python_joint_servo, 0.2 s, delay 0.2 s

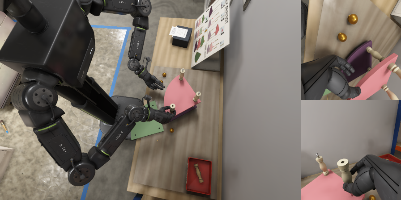R joints 25 45 -58 122 -6 -58 126, 498 -96 210, 41 65 -64, 84 -54 0, 8, tips 13 25 104, 14 53 105, 5 38 52, -8 36 47, -18 35 42. L joints 53 39 -117 114 -31 -61 -78, 426 63 129, 88 -46 10, -11 1 99, 35, tips 12 -15 104, 20 -63 106, 5 -63 105, -8 -34 55, -18 -33 50. Torso joints 925. Base. Camera 491 -308 941, -14 32 -94, 98 17 -8
right.servo_j([0.434, 0.794, -1.014, 2.122, -0.099, -1.004, 2.200])
right.gripper.move(0.008)
right.move_thumb(0.013, 0.025, 0.104)
right.move_index(0.014, 0.053, 0.105)
right.move_middle(0.005, 0.038, 0.052)
right.move_ring(-0.008, 0.036, 0.047)
right.move_little(-0.018, 0.035, 0.042)
left.servo_j([0.916, 0.685, -2.046, 1.997, -0.542, -1.066, -1.354])
left.gripper.move(0.035)
left.move_thumb(0.012, -0.015, 0.104)
left.move_index(0.020, -0.063, 0.106)
left.move_middle(0.005, -0.063, 0.105)
left.move_ring(-0.008, -0.034, 0.055)
left.move_little(-0.018, -0.033, 0.050)
torso.move(0.925)
base.move(0.000, 0.000, 0.000)

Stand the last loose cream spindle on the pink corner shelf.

right.servo_j([0.383, 0.764, -1.024, 2.037, -0.178, -0.933, 2.227])
right.gripper.move(0.000)
right.move_thumb(0.014, 0.030, 0.103)
right.move_index(0.014, 0.048, 0.104)
left.servo_j([0.917, 0.685, -2.046, 1.998, -0.542, -1.067, -1.355])
left.gripper.move(0.036)
left.move_thumb(0.013, -0.015, 0.104)
left.move_index(0.020, -0.064, 0.106)
left.move_middle(0.005, -0.064, 0.105)
left.move_little(-0.018, -0.033, 0.049)
